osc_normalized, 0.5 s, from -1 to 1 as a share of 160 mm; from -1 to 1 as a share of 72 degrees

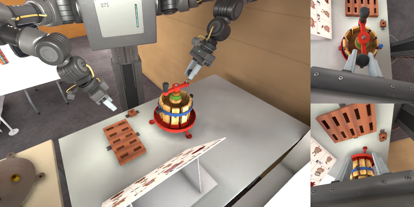R 458 -113 223, -11 41 -91, -97 -26 0, 50. L 427 248 285, 5 -52 -85, -100 -7 -1, 26. Base. Camera 1011 -44 669, -74 16 -65, 24 97 -3

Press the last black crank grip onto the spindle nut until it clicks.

[0.000, 0.000, 0.000, 0.000, 0.000, 0.000, 0.09, -0.045, -0.038, -0.004, -0.001, -0.004, -0.032, 0.99, 0.000, 0.000, 0.000]
